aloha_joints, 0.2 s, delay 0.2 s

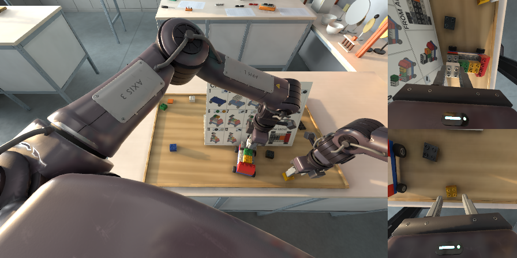R joints 98 47 -126 99 -59 1 111, 468 -262 73, 0 1 -100, 49 -87 -1, 48. L joints 99 -8 -122 69 -62 20 -92, 505 -65 117, 0 0 -100, -99 -16 0, 31. Torso joints 882. Base. Head 24 56. Camera 123 26 681, 51 23 -83, 40 -92 0
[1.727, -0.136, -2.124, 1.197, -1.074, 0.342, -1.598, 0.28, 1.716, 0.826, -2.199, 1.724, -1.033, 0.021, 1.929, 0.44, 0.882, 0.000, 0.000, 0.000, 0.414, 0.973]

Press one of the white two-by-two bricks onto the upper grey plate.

[1.718, -0.133, -2.130, 1.193, -1.067, 0.339, -1.603, 0.17, 1.684, 0.806, -2.202, 1.698, -1.008, 0.013, 1.904, 0.44, 0.882, 0.000, 0.000, 0.000, 0.413, 0.973]
